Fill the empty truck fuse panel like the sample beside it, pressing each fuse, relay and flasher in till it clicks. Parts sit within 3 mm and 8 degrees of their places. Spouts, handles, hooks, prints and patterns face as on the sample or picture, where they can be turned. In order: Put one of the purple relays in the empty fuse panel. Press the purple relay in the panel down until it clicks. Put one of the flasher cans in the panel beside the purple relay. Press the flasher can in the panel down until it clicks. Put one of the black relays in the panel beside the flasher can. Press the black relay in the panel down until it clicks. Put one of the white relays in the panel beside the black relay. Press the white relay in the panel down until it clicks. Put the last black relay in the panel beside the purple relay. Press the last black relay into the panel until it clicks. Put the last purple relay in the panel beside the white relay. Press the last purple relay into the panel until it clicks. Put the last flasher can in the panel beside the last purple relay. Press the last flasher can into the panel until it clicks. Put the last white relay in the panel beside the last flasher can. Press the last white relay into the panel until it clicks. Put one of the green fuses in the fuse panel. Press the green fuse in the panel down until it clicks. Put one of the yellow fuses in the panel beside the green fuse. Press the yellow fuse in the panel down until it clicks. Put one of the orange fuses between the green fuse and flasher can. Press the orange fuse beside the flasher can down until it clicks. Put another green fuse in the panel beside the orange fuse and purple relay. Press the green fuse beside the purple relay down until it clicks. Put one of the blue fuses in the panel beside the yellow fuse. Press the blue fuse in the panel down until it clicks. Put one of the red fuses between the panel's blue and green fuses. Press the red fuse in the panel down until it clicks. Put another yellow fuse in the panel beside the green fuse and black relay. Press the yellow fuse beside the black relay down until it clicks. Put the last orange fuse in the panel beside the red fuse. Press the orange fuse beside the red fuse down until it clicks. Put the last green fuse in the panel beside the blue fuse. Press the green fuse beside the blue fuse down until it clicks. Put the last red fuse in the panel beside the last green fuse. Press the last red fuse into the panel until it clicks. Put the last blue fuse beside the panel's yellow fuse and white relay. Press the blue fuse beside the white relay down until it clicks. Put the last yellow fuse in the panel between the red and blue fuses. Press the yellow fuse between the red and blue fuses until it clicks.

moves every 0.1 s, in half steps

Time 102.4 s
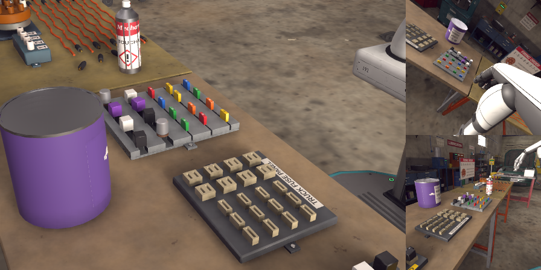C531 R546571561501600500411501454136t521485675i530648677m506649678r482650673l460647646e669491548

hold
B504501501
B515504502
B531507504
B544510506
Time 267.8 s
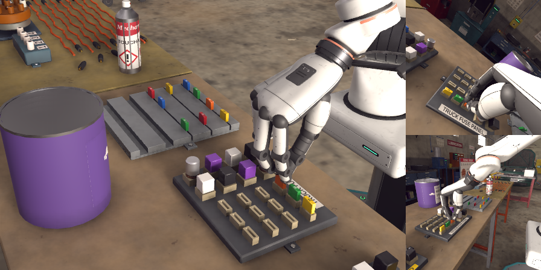C531 R538622423494600498414494450000t521559676i533570677m508569674r486558583l470558575e613509524

R503518506r499501497l500501497
R505498507i497490496m499492497
R503482506t502517493i498495497m500497498r500500502l501500502
R498468508t501500499i500506500m500507501r501497505l502496504
R480458526t500488501i501511501m501512502r500499508l501498506
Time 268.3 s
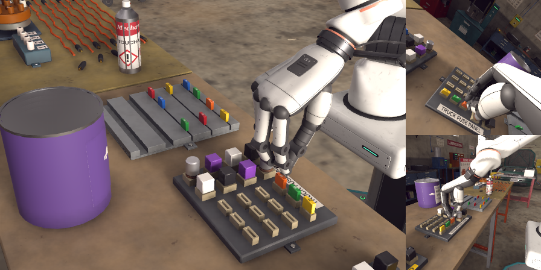C531 R538617425495600499413495451000t522561675i534575677m508574676r487557585l470556576e614509527

R460458549t500487501i501510501m500512502r500499506l500499505
R445470566500502500500i500508501r500499505l500499504
R438486576t500496501r500500503l500500502
R434496578500502500500r500500503l500500503
R434496578
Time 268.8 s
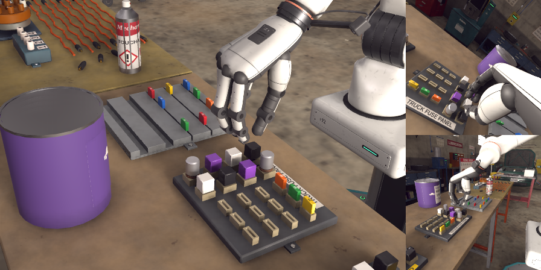C531 R523612443496600498413496452016t522548677i534585678m509585678r486556592l470555583e620509532

R436498579r500501502l500500503
R436500579501502503500
R436500579
R436504579502502501500
R437512577502502501500
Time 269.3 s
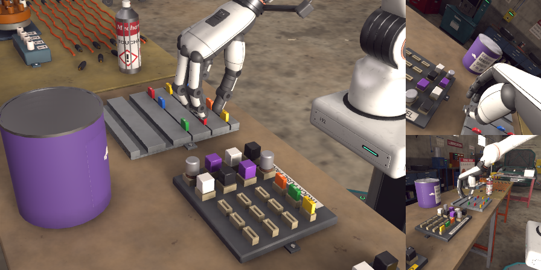C531 R505612464496600497412495453016t522548677i534585678m509585678r486557594l469555585e620509530

R439520572
R451534558
R467542541503502504500
R483542523
R496530507
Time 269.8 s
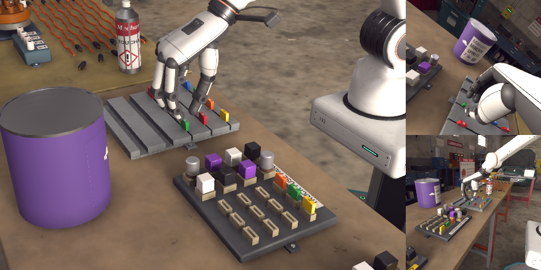C531 R495622475495600498412495454016t522548677i534585678m509585678r486557594l469555585e612509526

R502516501
R502506501
R500500500500500500500
hold
hold
R502498501
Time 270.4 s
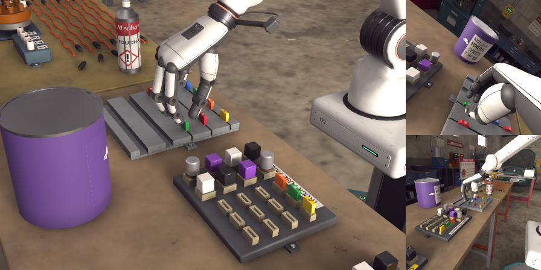C531 R495623475495600498411495454016t522548677i534585678m509585678r486557594l469555585e611509525

hold
R503498499
hold
hold
hold
R502506501
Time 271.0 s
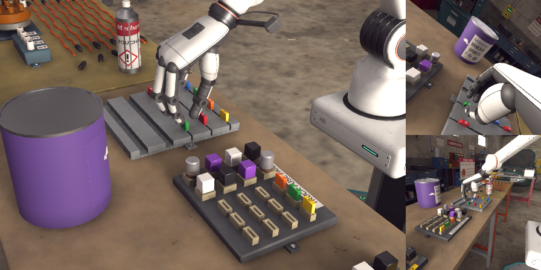C531 R496623475495600498412495454016t522548677i534585678m509585678r486557594l469555585e611509525

R502512501
R500516500
R500514500t500504500i500496500m500498501
R502512501t500506500i500494500m500496501
R502508501t500506500i500494500m500495500
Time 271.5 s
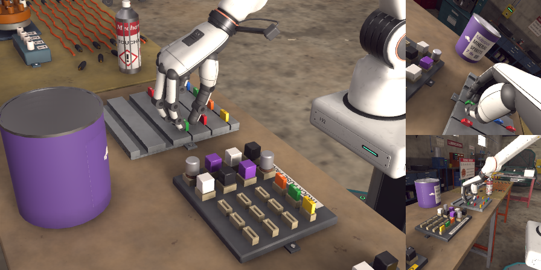C531 R496627475495600498412495454010t522551677i534582679m509583679r486557594l469555585e609509525

Rt500506499i500493499m500494499
Rt500505499i500493499m500494499
Rt500506498i499497499m500498499
Rt501517494i498493497m500494496r499500497l501501497
Rt503527490i497489495m499489494r499500496l501501496
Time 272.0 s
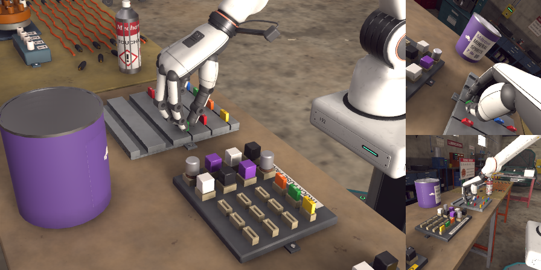C531 R496627475495600498412495454002t521555677i534578678m509579678r486557593l470556584e609509525

Rt503528488i496486494m499487493r500500496
Rt503528489m499487494r500500496l501501496
R499496502t503527489i496485494r500500496
R501480503r500501496l501501497
R503460499r500501496l500501497
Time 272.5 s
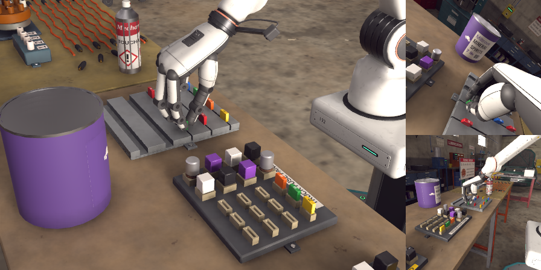C531 R496626475495600498412495454000t521556676i533578678m508578677r486558586l470557578e610509525

R512438486
R520426470500498500500r500501496l500501497
R535438446
R547460423498496499500r499501497l500501497
R555480409498496499500
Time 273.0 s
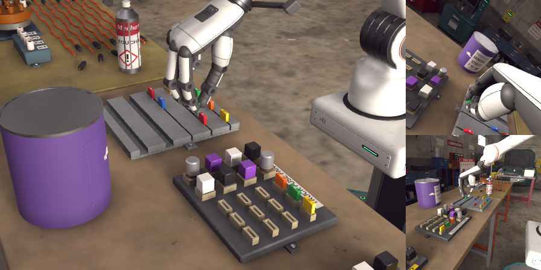C531 R503611464495600498412494452000t521556676i533578678m508578677r486559581l469559573e619509529

R557492410498496499500r499502498
R557498410498496499500
R557500410498496499500
R556502410499494497500
R557502408
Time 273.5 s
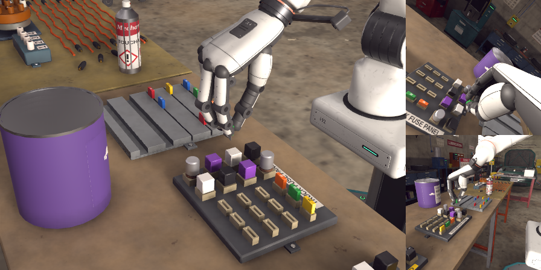C531 R518610439494600498414494449000t521556676i533578678m508578677r485560579l469560572e617509529

R556506407496496498500
R555516414496496498500
R542532434
R526546459
R511546483
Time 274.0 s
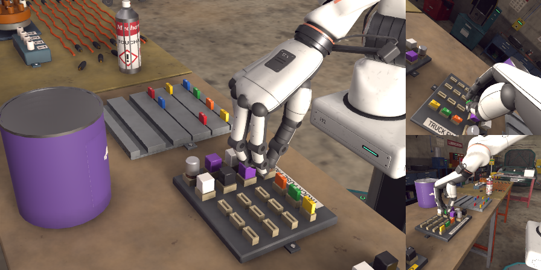C531 R530616419495600498415495447000t521556676i533578678m508578677r485560579l469560572e610509521

R504534497
R501518503
hold
hold
hold
hold
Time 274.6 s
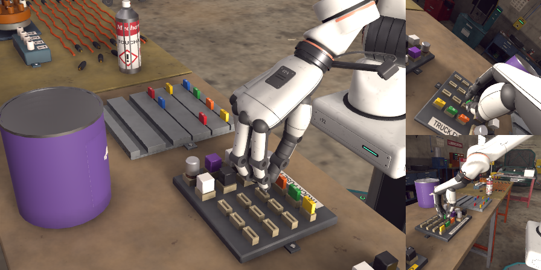C531 R531621419495600497415495447000t521556676i533578678m508578677r485560579l469560572e609509519

hold
R498498504
hold
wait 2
R500502500499498502500
R500504500
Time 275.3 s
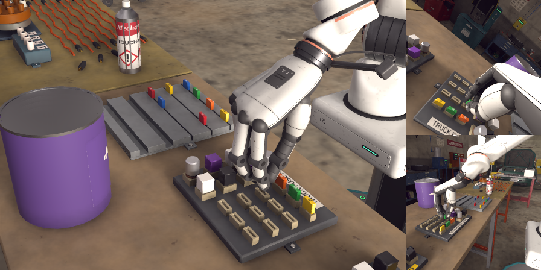C531 R530621419495600497416494447000t521556676i533578678m508578677r485560579l469560572e609509519

R502508501
R502508501498500499500
R501508503
R501508503
R499506502
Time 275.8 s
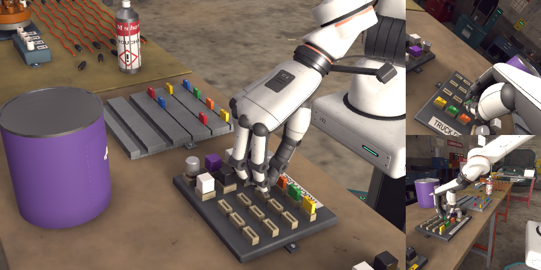C531 R530623419495600496416494446000t521556676i533578678m508578677r485560579l469560572e609510518

hold
hold
R501504503
hold
hold
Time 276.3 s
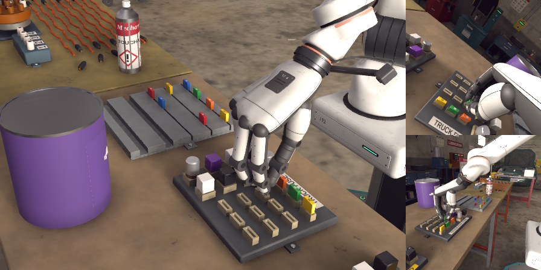C531 R530623418495600496416494446000t521556676i533578678m508578677r485560579l469560572e609510518

R499510502
R499516502t502520493i498488496m500491496
Rt501507498i499496499m500497499
R500508504t500499500i500501500m500501500
Rt500499500i499502500
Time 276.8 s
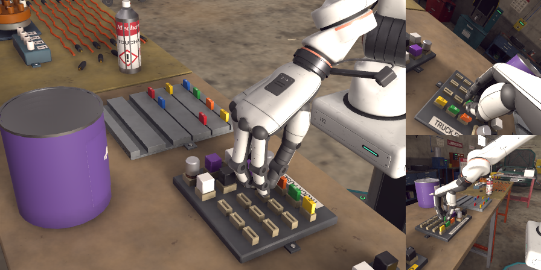C531 R530624418495600496416493446003t521555676i534579679m509579678r485560579l469560572e608510518

R500502504t500499500i500502500m500502500
R501498503t500498500i500502500m500502500
R501492503t500496500i500504500m500504500
R501480503500502500500
R501470503503504499500t500503500i500495499m500497500r500497514l501496512
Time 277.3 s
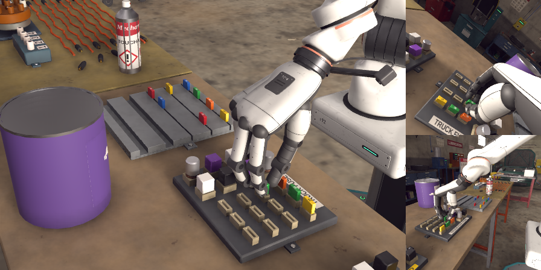C531 R530623419495600496416494447012t521550676i533584679m509583678r485560579l469560572e609510519

R503470504503506499500t500505500r501497514
R503478506503508499500t500505500i500494500m500495500
R502488505t500504500i500495500m500495500r500500503
Rt500504500m500495500
R499504502t500500499i500499500m501500500
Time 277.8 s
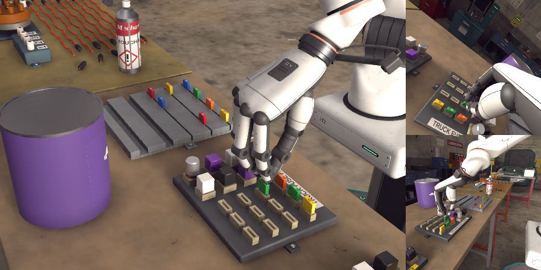C531 R531618420495600498413495451000t521557677i534574678m509576678r486557594l470556584e610509520

R499508502t501507498i499496499m500497499r500500499l501500499
R499520502t502516494i498491497m499493496r500500496l501501497
R499532502t503525490i497487495m499488494r500500496l501501496
R499534502t502518493i498491496m499493496r500500496l501501496
R500536504t501510497i499495498m500498500r500500496l501501497
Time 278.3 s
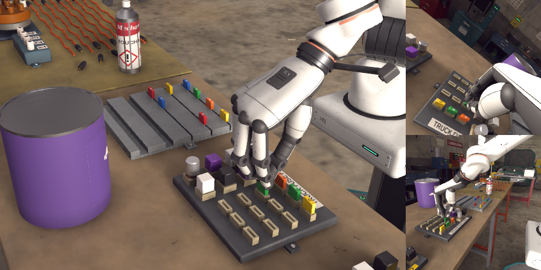C531 R530621419495600498413494450000t521561675i533571677m509571674r486557589l470557580e609509518

R502538505t502518493i498492497m500495499r500501496l500501497
Rt503525490i497489496m500492498r500501496l500500497
Rr500501496l500501497
Rr500501496l500501497
R503534506i497490495r499501496l500501497
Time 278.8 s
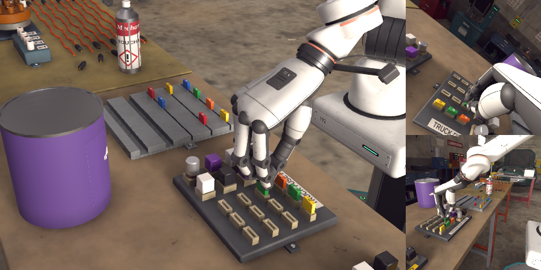C531 R530622419494600497414493450000t521560675i533570677m509570674r486558583l470558575e609510518

R503516506r499501497l500501497
R503496506
R504480505t502516493i498495497m499497498r500500502l501499502
R498466508t500499499i499505500m500506501r500498505l502496504
R481454533t500487501i501511501m500512502r500498511l501497510
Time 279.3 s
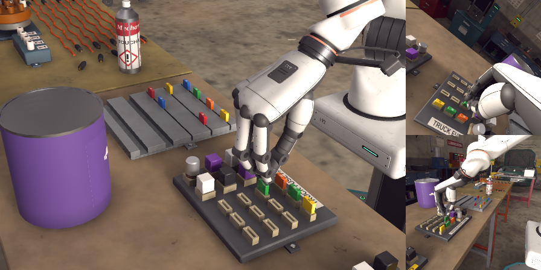C531 R531618420495600498413495450000t522562675i534574677m509574676r486558583l470557575e610509520

R462458564500502500500t500486502i500509500m500512502l500499506
R449472588i500507501l500500503
R440486602r500500503l500500503
R437494607r500500503
R434498608502502501500i500501500
